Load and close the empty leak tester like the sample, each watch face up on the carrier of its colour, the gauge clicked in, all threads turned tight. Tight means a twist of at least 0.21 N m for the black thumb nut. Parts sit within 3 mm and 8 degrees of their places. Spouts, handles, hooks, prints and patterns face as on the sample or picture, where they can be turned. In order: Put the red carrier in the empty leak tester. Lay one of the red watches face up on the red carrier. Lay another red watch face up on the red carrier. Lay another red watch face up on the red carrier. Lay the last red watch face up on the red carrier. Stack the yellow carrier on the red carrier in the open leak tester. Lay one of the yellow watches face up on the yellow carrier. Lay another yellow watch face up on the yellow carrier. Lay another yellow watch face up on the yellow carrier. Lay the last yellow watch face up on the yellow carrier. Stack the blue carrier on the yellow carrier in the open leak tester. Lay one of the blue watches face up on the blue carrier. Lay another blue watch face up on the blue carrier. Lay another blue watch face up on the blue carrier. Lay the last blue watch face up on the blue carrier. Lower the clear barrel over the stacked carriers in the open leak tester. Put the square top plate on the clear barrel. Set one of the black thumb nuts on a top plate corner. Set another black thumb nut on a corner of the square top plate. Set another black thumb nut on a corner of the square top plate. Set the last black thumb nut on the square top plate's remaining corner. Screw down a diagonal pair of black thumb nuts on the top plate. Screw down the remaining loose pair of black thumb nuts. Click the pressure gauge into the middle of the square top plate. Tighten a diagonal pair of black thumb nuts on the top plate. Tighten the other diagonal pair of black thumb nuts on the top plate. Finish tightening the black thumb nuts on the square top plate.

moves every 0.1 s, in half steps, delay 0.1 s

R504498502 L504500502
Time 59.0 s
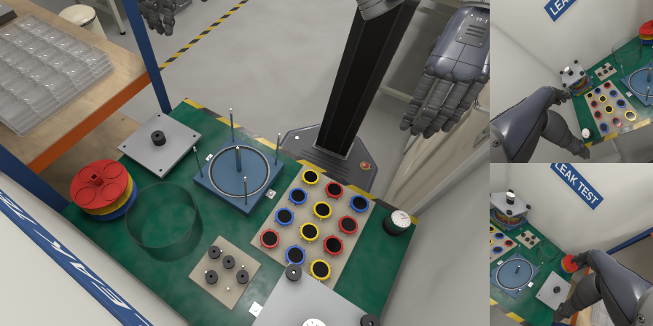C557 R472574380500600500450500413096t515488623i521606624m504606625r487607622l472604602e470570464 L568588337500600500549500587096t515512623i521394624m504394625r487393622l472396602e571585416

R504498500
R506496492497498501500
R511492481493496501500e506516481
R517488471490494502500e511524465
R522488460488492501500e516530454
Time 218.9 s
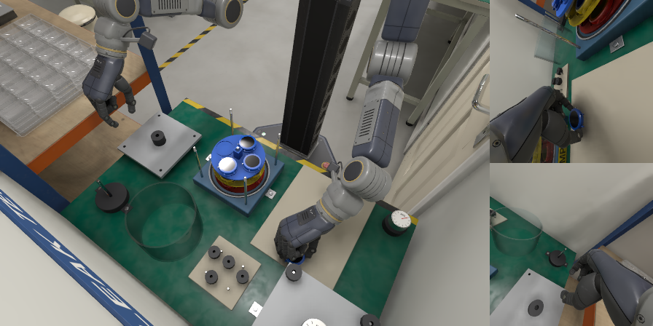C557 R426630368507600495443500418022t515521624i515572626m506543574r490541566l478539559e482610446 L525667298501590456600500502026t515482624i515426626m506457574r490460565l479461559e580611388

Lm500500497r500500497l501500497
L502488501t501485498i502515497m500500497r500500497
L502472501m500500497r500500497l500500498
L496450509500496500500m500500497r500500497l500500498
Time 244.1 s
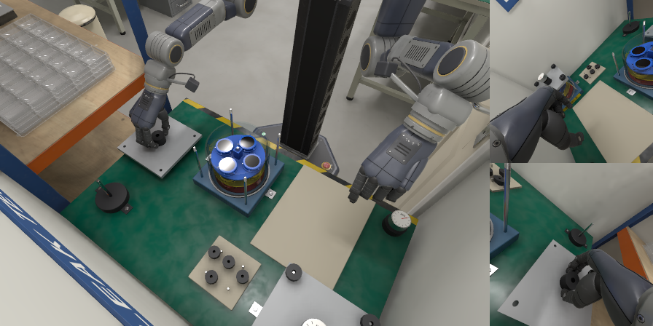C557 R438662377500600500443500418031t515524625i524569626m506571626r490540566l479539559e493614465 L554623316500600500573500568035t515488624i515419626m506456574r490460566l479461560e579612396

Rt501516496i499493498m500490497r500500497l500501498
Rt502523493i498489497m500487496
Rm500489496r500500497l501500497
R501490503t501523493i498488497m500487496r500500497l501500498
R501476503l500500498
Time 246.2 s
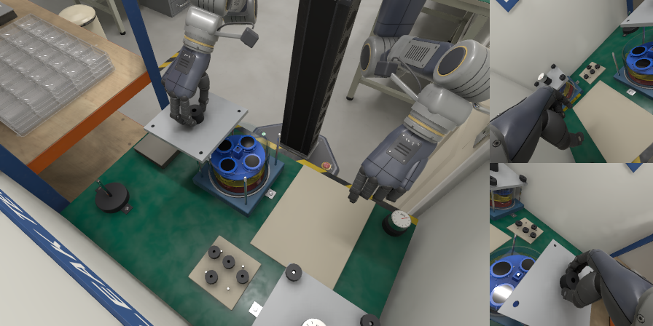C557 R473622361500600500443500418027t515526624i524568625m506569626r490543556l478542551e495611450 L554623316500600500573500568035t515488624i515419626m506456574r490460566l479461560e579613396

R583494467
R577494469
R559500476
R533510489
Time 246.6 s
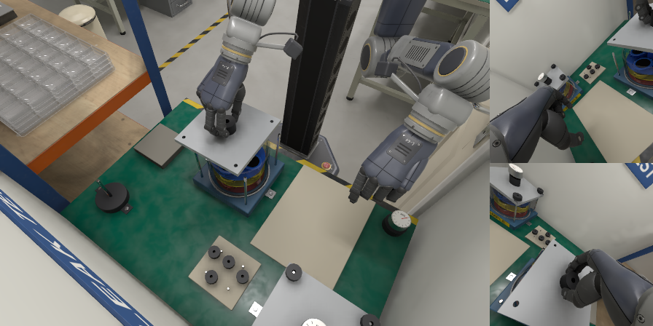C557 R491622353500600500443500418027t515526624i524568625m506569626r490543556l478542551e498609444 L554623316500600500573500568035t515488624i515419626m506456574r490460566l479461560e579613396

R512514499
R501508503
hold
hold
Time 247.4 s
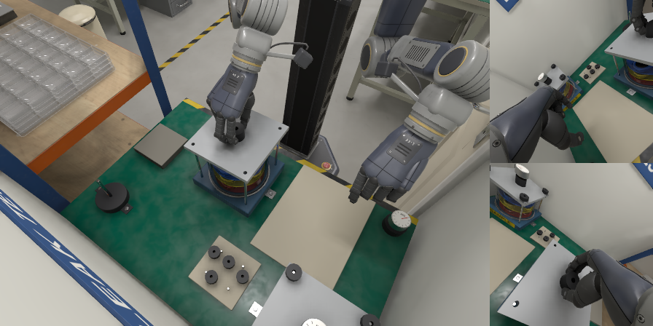C557 R494625352500600500443500418027t515526624i524568625m506569626r490543556l478542551e499609444 L554623316500600500573500568035t515488624i515419626m506456574r490460566l479461560e579613396

R503502503503502508500
R503504503
R501502503501500503500
R498500504
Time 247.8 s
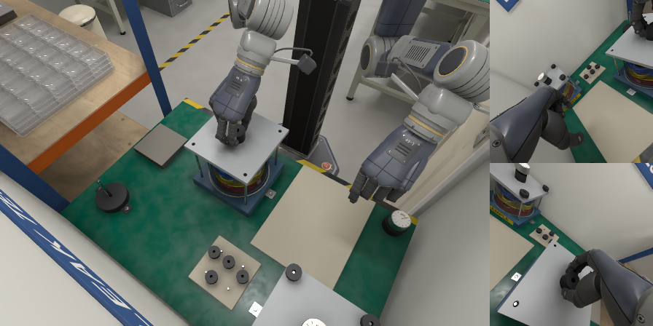C557 R494627352496600502442499419027t515526624i524568625m506569626r490543556l478542551e499609443 L554623316500600500573500568035t515488624i515419626m506456574r490460566l479461560e579613396

R498498504
hold
hold
hold
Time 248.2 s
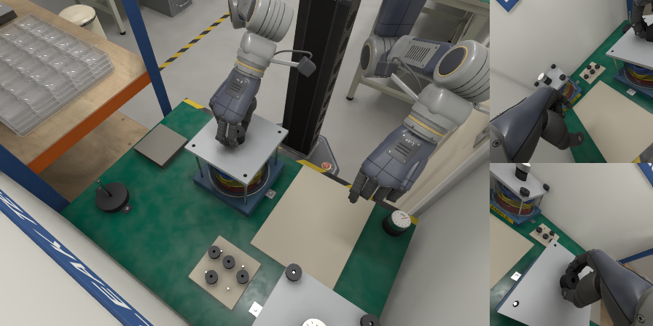C557 R494628352496600502442499418027t515526624i524568625m506569626r490543556l478542551e499609444 L554623316500600500573500568035t515488624i515419626m506456574r490460566l479461560e579613396

R500502504
R500510504
R501514503
R499512502
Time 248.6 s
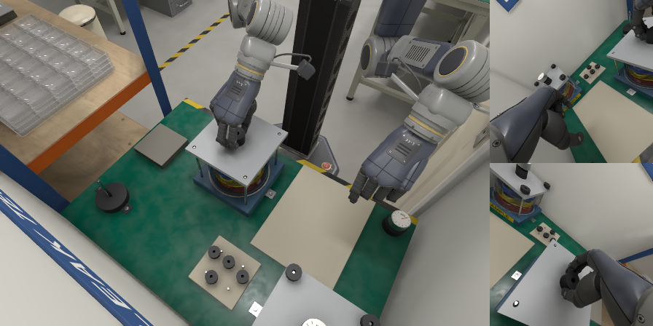C557 R494630352496600502442499418027t515526624i524568625m506569626r490543556l478542551e499609444 L554623316500600500573500568035t515488624i515419626m506456574r490460566l479461560e579613396

R498510504
R498504504
R501498503
hold
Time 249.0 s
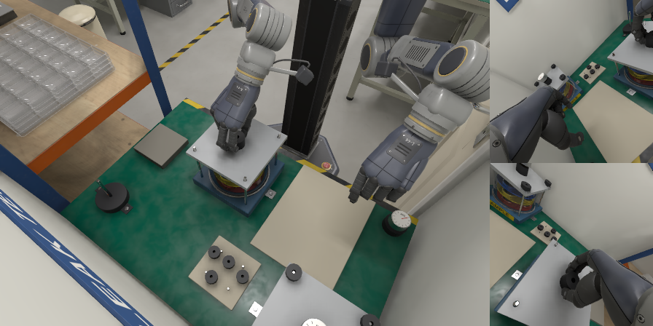C557 R494632352496600502442499418027t515526624i524568625m506569626r490543556l478542551e499610445 L554623316500600500573500568035t515488624i515419626m506456574r490460566l479461560e579613396

hold
R499494502
hold
hold
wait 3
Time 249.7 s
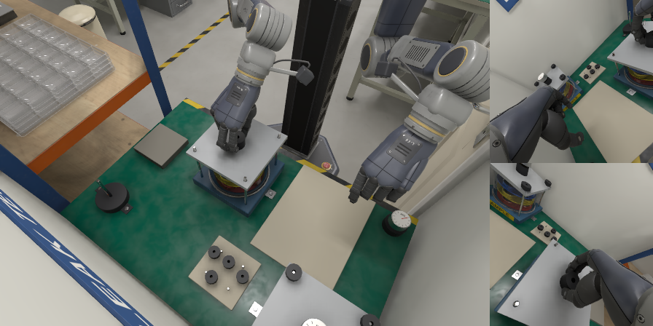C557 R494632352496600502442499418027t515526624i524568625m506569626r490543556l478542551e499610445 L554623316500600500573500568035t515488624i515419626m506456574r490460566l479461560e579613396

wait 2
R500498504t502522493i498488497m500488495
Rt500507499i500497499m500496499
Rt500499500i500501500m500501500
Rt500498500i500502500m500502500
Rt500497500i500503500m500503500
R499500502t500496500i500504500m500504500
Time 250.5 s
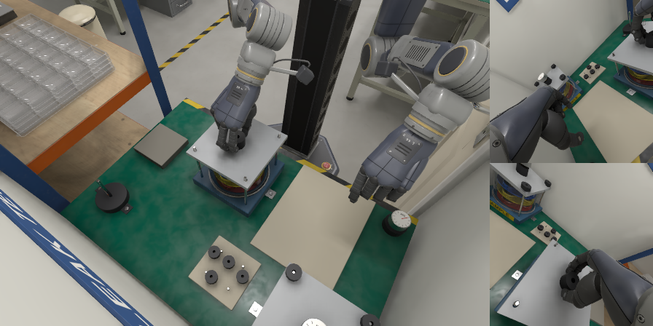C557 R494632352496600502442499418032t515523625i524570626m506571626r490543556l478542551e499610445 L554623316500600500573500568035t515488624i515419626m506456574r490460566l479461560e579612396

Rt500489500i500511500m500510500r500498503l501498503
Rt500491499i500508500m500507499r500498507l501498506
Rr500498506
Rt500499500r500500502l500500502
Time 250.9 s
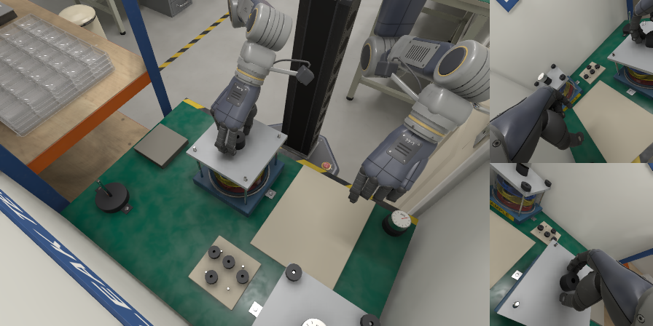C557 R494632352496600502442499418050t515514625i524579626m506580626r490541559l479540554e499610445 L554623316500600500573500568035t515488624i515419626m506456574r490460566l479461560e579613396

R500496504r500500502l500500502
R500490504
R498480504r500499503
R499468502r500500502l500500502
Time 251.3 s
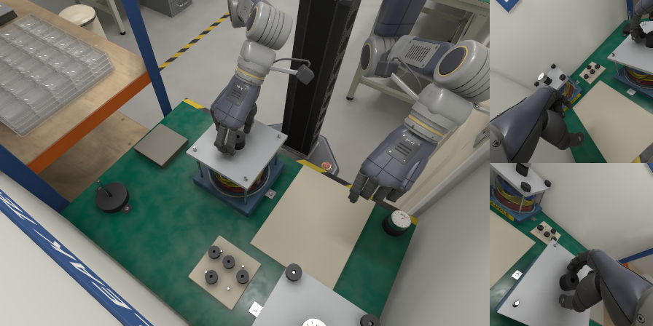C557 R494632352496600502442499418052t515513625i524580626m506580625r490541563l479539558e499610445 L554623316500600500573500568035t515488624i515419626m506456574r490460566l479461560e579613396

R499460502r500500502
R501466503
R500478504
R500490504
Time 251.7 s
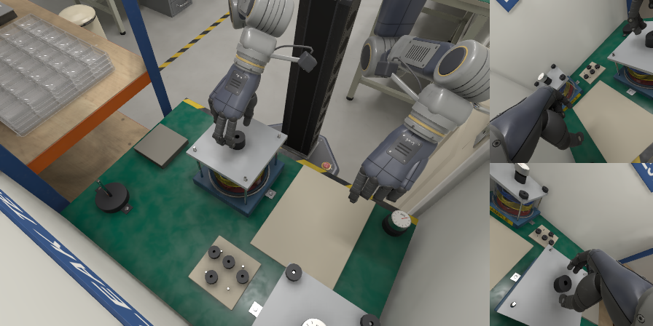C557 R494625352496600502442499418051t515513625i524580626m506580625r490540566l478539560e499609442 L554623316500600500573500568035t515488624i515419626m506456574r490460566l479461560e579613396

hold
R499498502
hold
B501500500
B507500500
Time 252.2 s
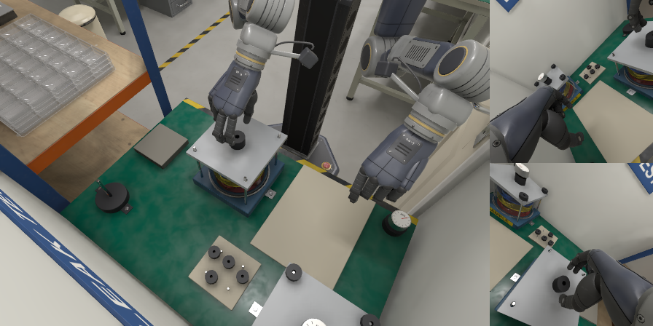C557 R494623352496600502442499418051t515513625i524580626m506580625r490540566l478539560e500608442 L554623316500600500573500568035t515488624i515419626m506456574r490460566l479461560e579613396

B515500500
B518500500
hold
hold
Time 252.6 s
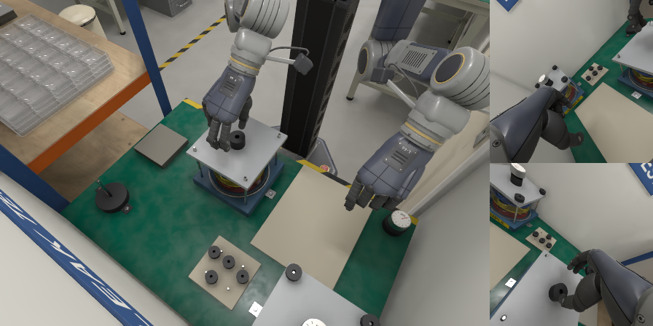C557 R490623347496600502442499418051t515513625i524580626m506580625r490540566l478539560e497608437 L550623311500600500573500568035t515488624i515419626m506456574r490460566l479461560e576612392

hold
hold
hold
R495504498500502500500
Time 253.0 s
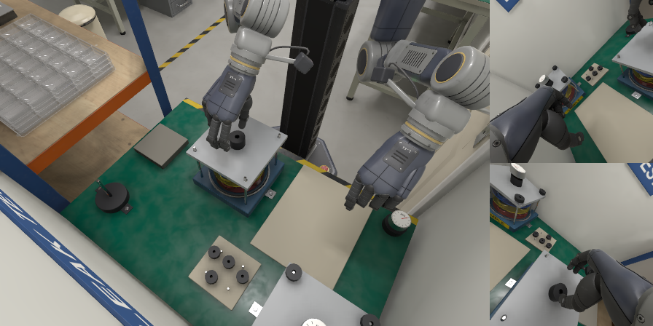C557 R491623348496600502442499418051t515513625i524580626m506580625r490540566l478539560e496609437 L551622313500600500573500569035t515488624i515419626m506456574r490460566l479461560e576613392

hold
hold
hold
hold
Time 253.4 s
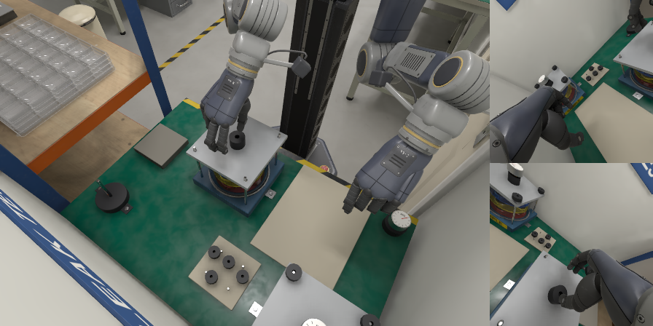C557 R490624347496600502441499419051t515513625i524580626m506580625r490540566l478539560e496608437 L550623311500600500573500568035t515488624i515419626m506456574r490460566l479461560e576612391

R484498511 L486504502500498500500t500497500i500503500
R463500514499500497500 L465516495500496500500t500495500i500505500
R436500522497500497500 L438528492500492500500
R415500530497500497500 L419536490498488499500t500496500i500505500
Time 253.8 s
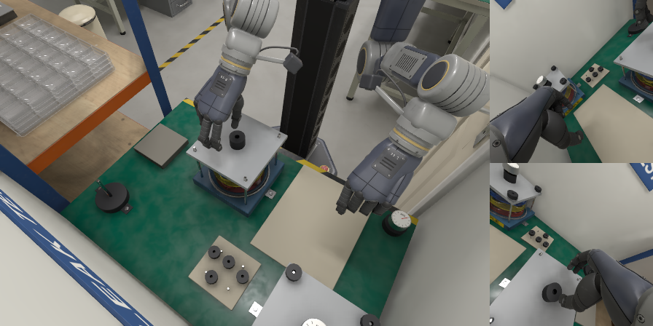C557 R486623349497600501442499419051t515513625i524580626m506580625r490540566l478539560e495609439 L546625311500600500571500570030t515485624i515422626m506456574r490460566l479461560e576613392

R405504537498498495500 L409542488498488499500t500496500
R400506539496498494500 L405544487500488500500t500499500
R401508537495500496500 L404546486499486502500t501494499i501507499m500500499r500500499l500499499
R401510537497500497500 L404546486497486501500t500498500i500501500m500500501r500500501l500499500
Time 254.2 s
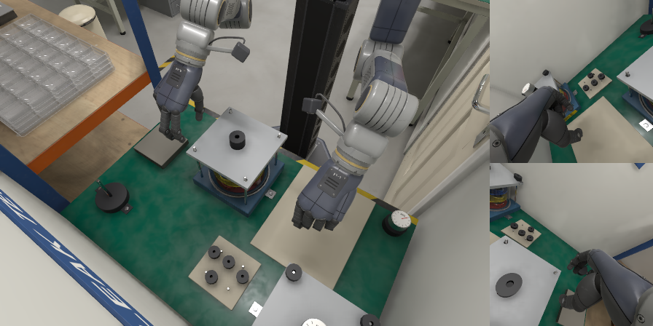C557 R464625356501600499442499418051t515513625i524580626m506580625r490540566l478539560e491611445 L525635307500600501565499576025t515481624i515426626m506456574r490460566l479461560e574612391

R401512537498500495500 L404546486497486501500r500500501
R399514536496500494500 L404546486497486501500l500500501
R401514535495498496500 L404546486497486501500
R406512535497498497500 L404544486499486502500
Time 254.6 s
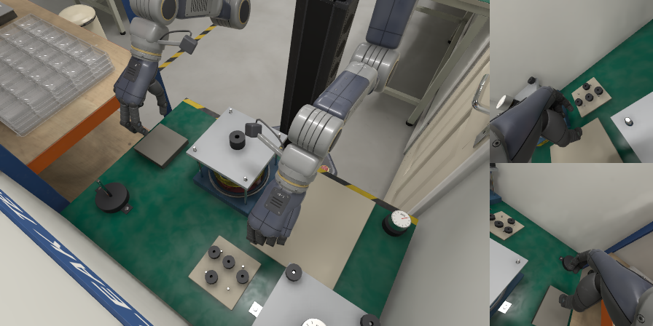C557 R442628364505600497442500418051t515513625i524580626m506580625r490540566l478539560e488612448 L504646304500600500556500583022t515479624i515427626m507457575r490460566l478460560e569611385

R422510529497500497500 L405544487499486502500
R444508523 L410544486498486499500
R468502514 L431540489498490499500
R489500506 L455532493499494502500
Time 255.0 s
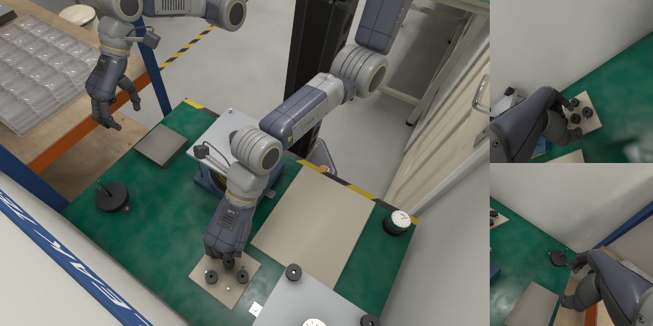C557 R427630369507600495443500418051t515513625i524580626m506580625r490540566l478539560e485611445 L484656300501600500548500588022t515479624i515427626m507457575r490460566l478461560e558606376

R498498504500500500500 L479520497499496502500
L496508500
L500502500
L502500501
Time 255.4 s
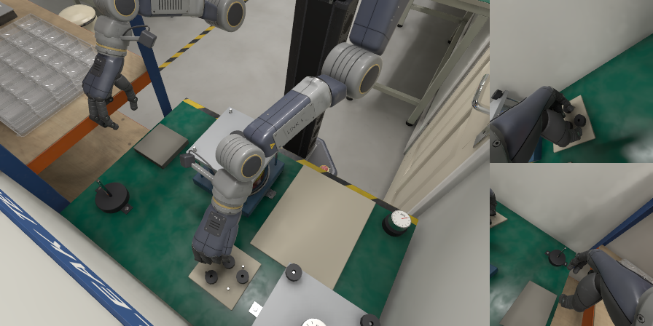C557 R426630369507600495443500418051t515513625i524580626m506580625r490540566l478539560e484611445 L480660300500600500546500589022t515479624i515427626m507457575r490460566l478461560e553603373

hold
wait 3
R504498502
L504498500
R503500499
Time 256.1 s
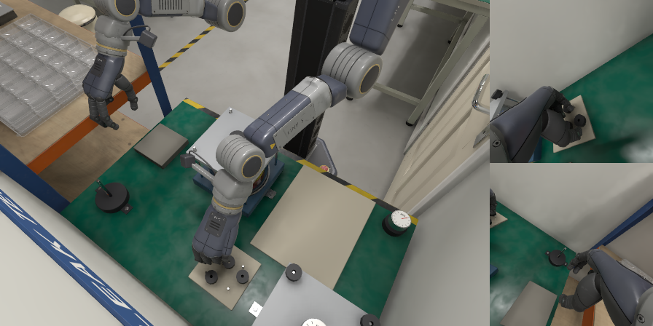C557 R426630369507600495443500418051t515513625i524580626m506580625r490540566l478539560e484611445 L480660299500600500546500589022t515479624i515427626m507457575r490460566l478461560e553603373

R502500501
hold
L501498503
L501502503
L499512502
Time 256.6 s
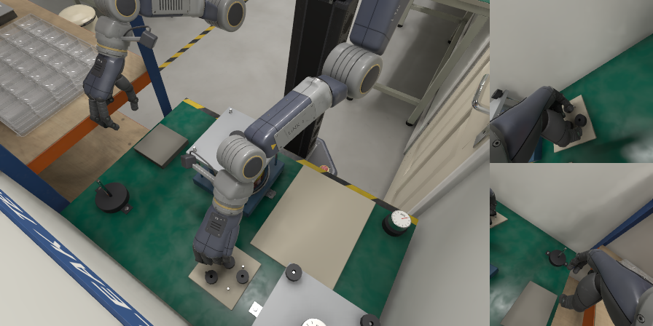C557 R426630369507600495443500418051t515513625i524580626m506580625r490540566l478539560e484611445 L480660299500600500546500589022t515479624i515427626m507457575r490460566l478461560e553603373

L500520500
L500520500
L501520503
R502498501 L501516503
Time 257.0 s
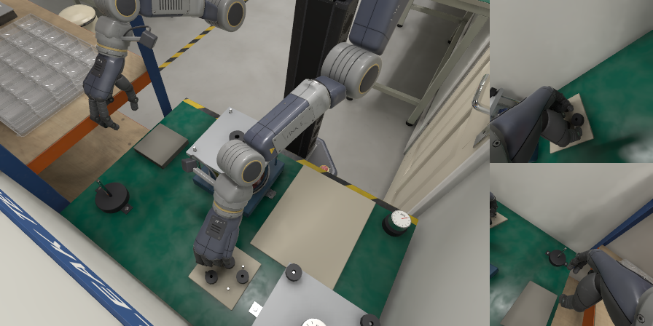C557 R426630369507600495443500418051t515513625i524580626m506580625r490540566l478539560e484611445 L480664299500600500546500589022t515479624i515427626m507457575r490460566l478461560e552602373

L502510501
L502504501
hold
hold
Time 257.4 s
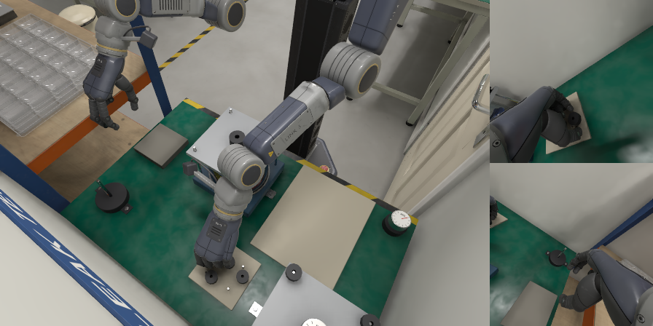C557 R426630369507600495443500418051t515513625i524580626m506580625r490540566l478539560e484611445 L480667299500600500546500589022t515479624i515427626m507457575r490460566l478461560e552602372

Lt500494500i500506500
hold
Lt500495500i500507500
Lt500496500i500507500
Lt500499500i500502500
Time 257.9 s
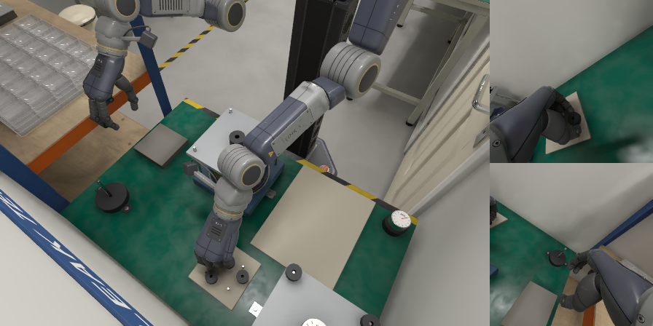C557 R426630369507600495443500418051t515513625i524580626m506580625r490540566l478539560e484611445 L480667299500600500546500589014t515474624i515433626m507457575r490460566l478461560e552602372

Lt500496499i500505498m500500499r500500499l501500499
Lt501491498i502510497m500500497r500500497l501500498
Lt501488497i502512496l501500497
L502490501m500500497r500500497
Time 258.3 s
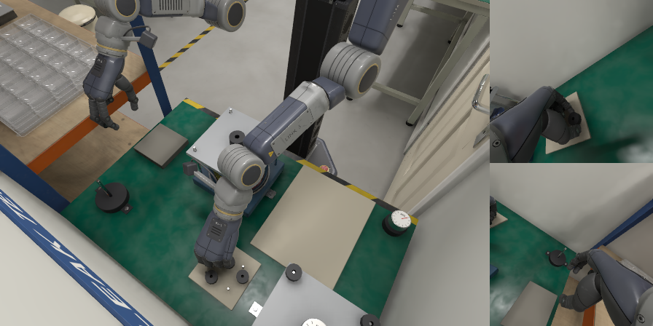C557 R426630369507600495443500418051t515513625i524580626m506580625r490540566l478539560e484611445 L480667299500600500546500589013t515474624i515435625m507456573r490460565l479461559e552602372

L502474501t501488497i501512497m500500497r500500497l501500497
L502450510i501511497m500500497r500500497
L505426524m500500497r500500497l500500498
L506412536m500500497r500500497l500500498
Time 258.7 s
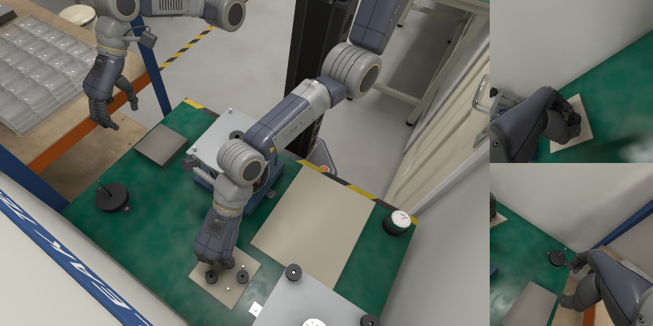C557 R426630369507600495443500418051t515513625i524580626m506580625r490540566l478539560e484611445 L480661300500600500546500589012t515473624i515435625m507456569r490460561l479460555e553603373

L507406544
L506404551500502500500m500500497r500499497l500499498
L506404551
L508410556503502499500m500500497l500499498
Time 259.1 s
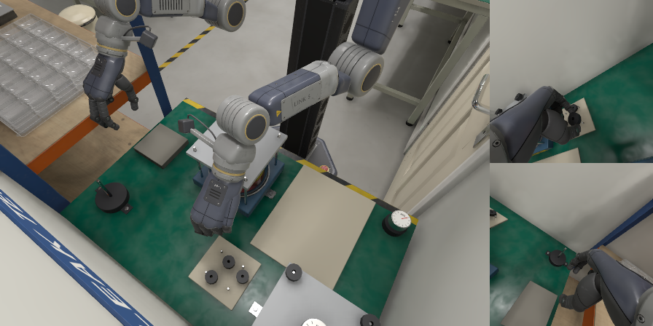C557 R426630369507600495443500418051t515513625i524580626m506580625r490540566l478539560e484611445 L481641309500600499546501589012t515473624i515435625m507456566r490460558l479460553e556606378

L509416563
L509436578500502500500m500499498r499499499l500499499
L513462595500502500500
L515484605
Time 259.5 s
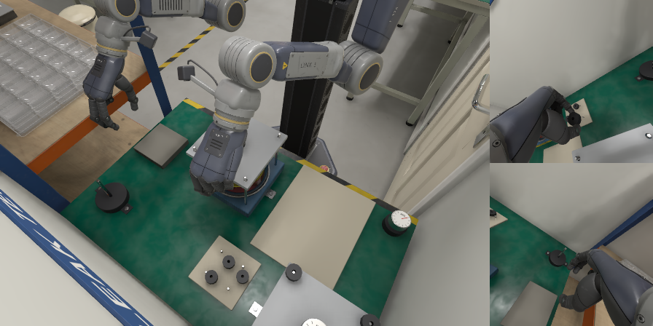C557 R426630369507600495443500418051t515513625i524580626m506580625r490540566l478539560e484611445 L483624322499600499547501588012t515473624i515435625m507456563r490459556l478459551e557607381

L514494607501502498500r500498499
L513500609
L513502609
L514500607502502501500
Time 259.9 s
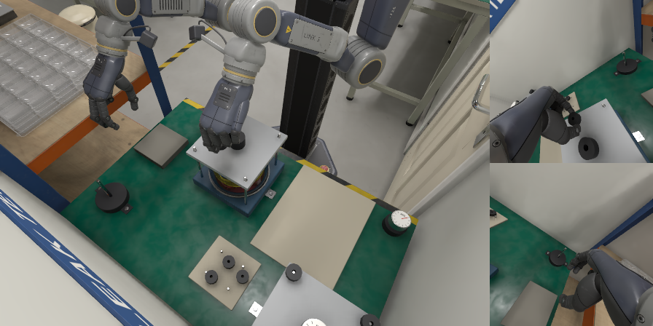C557 R426630369507600495443500418051t515513625i524580626m506580625r490540566l478539560e484611445 L485622345500600499548501588012t515473624i515435625m507455562r490457556l478458551e562611390

L514500607
L515506600501502498500
L513514589
L507524562
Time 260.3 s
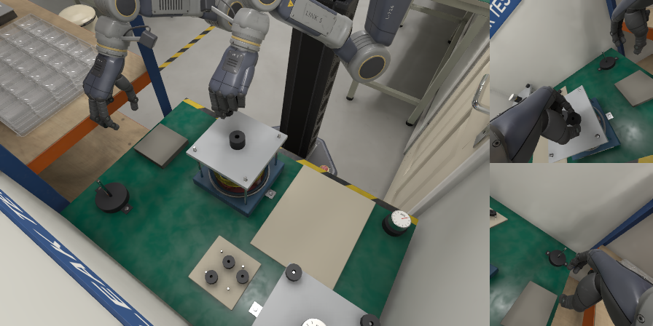C557 R426630369507600495443500418051t515513625i524580626m506580625r490540566l478539560e484611445 L488622368500600499549501587012t515473624i515435625m507455562r490457555l478458551e568613397

L505530528
L502524505
L501512498
hold
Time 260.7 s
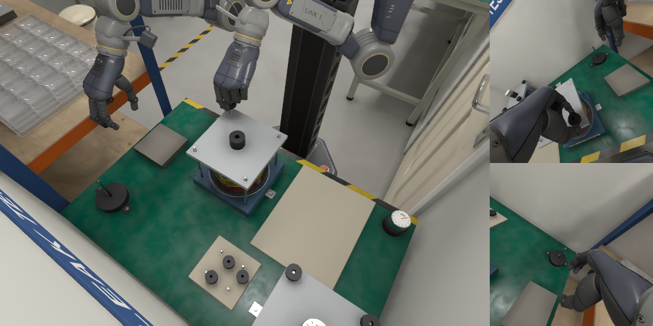C557 R426630369507600495443500418051t515513625i524580626m506580625r490540566l478539560e484611445 L489628376500600500549500587012t515473624i515435625m507455562r490457555l478458551e572613400

hold
hold
L502502501
L503506499
L503510497
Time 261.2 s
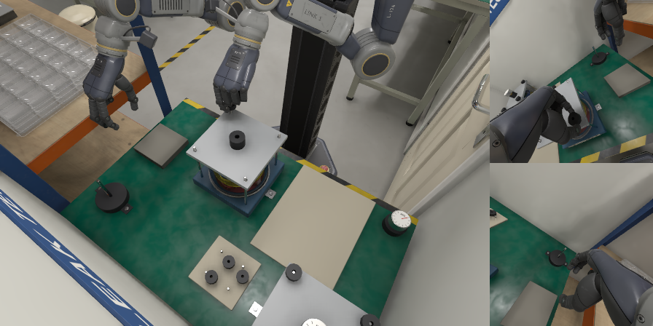C557 R426630369507600495443500418051t515513625i524580626m506580625r490540566l478539560e484611445 L489629376500600500549500587012t515473624i515435625m507455562r490457555l478458551e572613400

L503510499
L502508501
L502508501
hold
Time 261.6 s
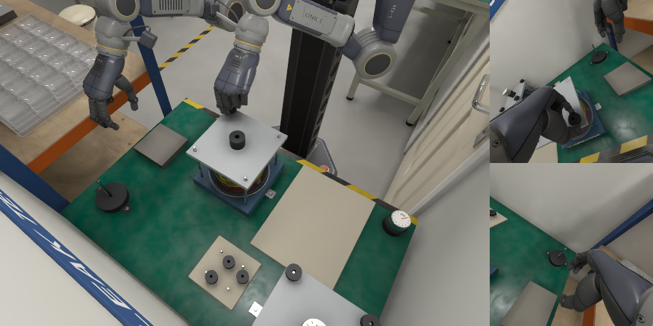C557 R426630369507600495443500418051t515513625i524580626m506580625r490540566l478539560e484611445 L489631376500600500549500587012t515473624i515435625m507455562r490457555l478458551e573614401

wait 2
Lt500494499i501506499
Lt499500500i500500501
Lt500501500i500499500
Lt500503500i500498500
Lt500504500i500496499
Lt500506500i500493500m500501503r500501502l500501501
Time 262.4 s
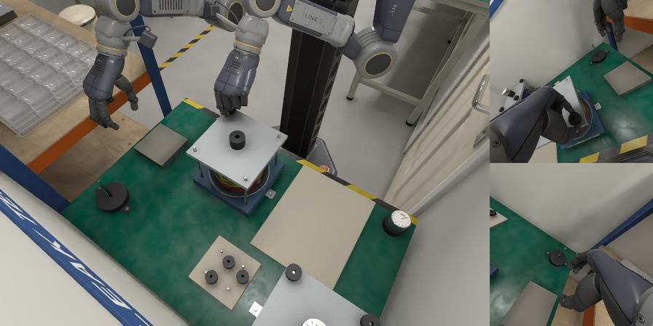C557 R426630369507600495443500418051t515513625i524580626m506580625r490540566l478539560e484611445 L489632376500600500549500587015t515475624i515433626m507455562r490457555l478458551e574614401

Lt500504500m500501507r500502506l501503503
Lt500502500i500497500m500501508r500501504l501502505
Lm499500506r500503504l500501503
Lm499500505r500502504l500500502
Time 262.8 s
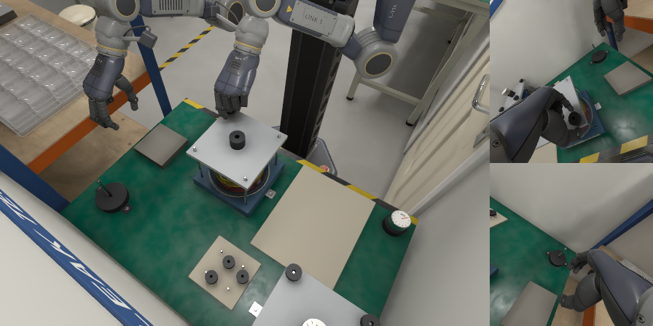C557 R426630369507600495443500418051t515513625i524580626m506580625r490540566l478539560e484611445 L489632375500600500549500587023t515480624i515427626m507457569r490459560l479461554e574614401

L501494503l500500502
L501486503m500500502
L502478501r500500502l501500502
L502468501
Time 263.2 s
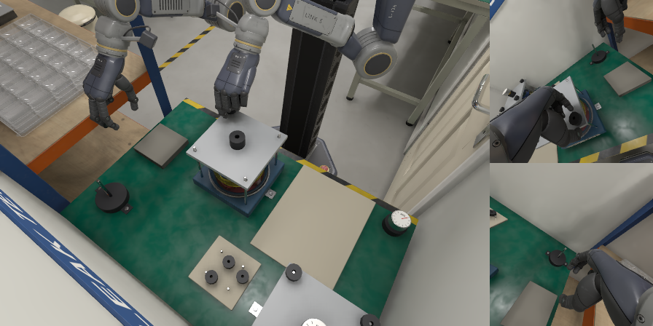C557 R426630369507600495443500418051t515513625i524580626m506580625r490540566l478539560e484611445 L489630376500600500549500587023t515480624i515426625m506457573r490461564l478461557e573614401

L502468481l500500502
L500474445500498500500r500499501l500500502
L500482417500494500500
L501492400500492500500
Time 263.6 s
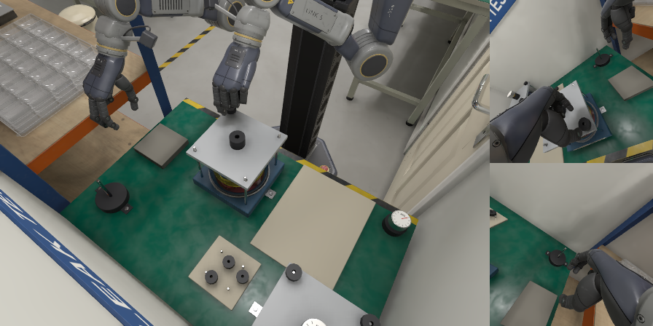C557 R426630369507600495443500418051t515513625i524580626m506580625r490540566l478539560e484611445 L489624370500600500549500587023t515480624i515427625m506457574r490460566l478461559e569613398

L501498393500494500500
L499498393499494502500
L499498393499492502500e478490460
L499498393499492502500
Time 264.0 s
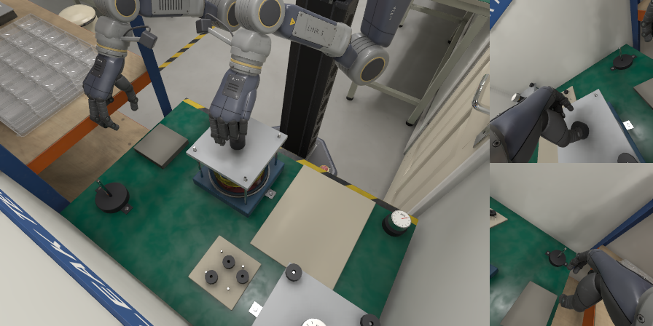C557 R426630369507600495443500418051t515513625i524580626m506580625r490540566l478539560e484611445 L489623347500600500544500590023t515480624i515427625m506457574r490460566l479461560e564612393

L500504395497492501500
L500516397498492499500
L501536404500494500500
L500556415499494502500
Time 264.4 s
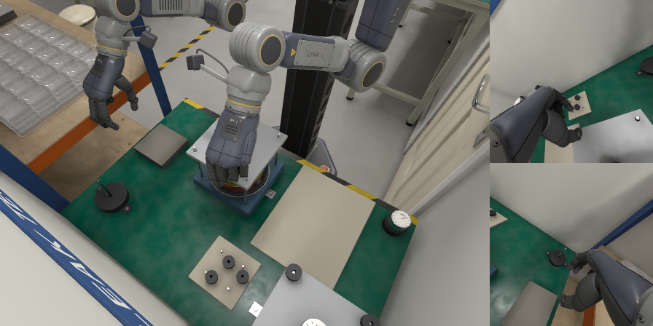C557 R426630369507600495443500418051t515513625i524580626m506580625r490540566l478539560e484611445 L488625323500600500539500592023t515480624i515427625m506457574r490460566l479461560e559609383

L499574428497492501500
L500584436497492501500
L500586441497492501500
L500586441499494502500
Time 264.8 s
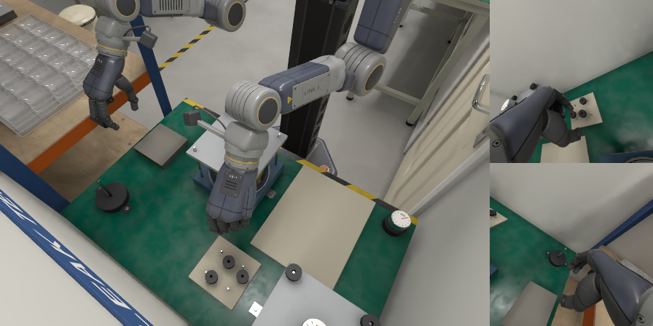C557 R426630369507600495443500418051t515513625i524580626m506580625r490540566l478539560e484611445 L488640306500600500534500594023t515480624i515426625m506457574r490460566l479461560e558607379

L500580450499494502500
L500566465
L499544482498498499500
L500520496
